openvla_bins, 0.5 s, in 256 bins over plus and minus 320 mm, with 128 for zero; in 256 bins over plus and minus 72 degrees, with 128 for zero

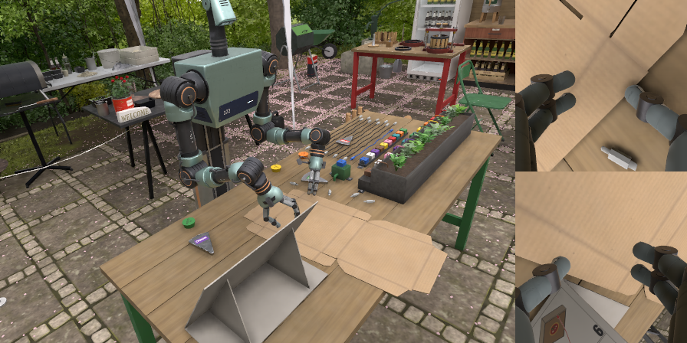R 102 169 1221, 54 73 42, 84 -48 -24, 58, tips 0 -38 146, 12 37 147, -12 36 147. L 231 82 1480, -15 99 4, 9 -3 100, 46, tips 0 31 145, 12 -32 147, -12 -32 147. Base. Camera 832, -8 -87 -48

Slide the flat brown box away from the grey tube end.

137 131 121 128 134 134 118 128 128 128 128 128 128 128 128 128 130 122 125 128 128 128 106 128 129 128 128 128 128 128 128 128 128 128 128
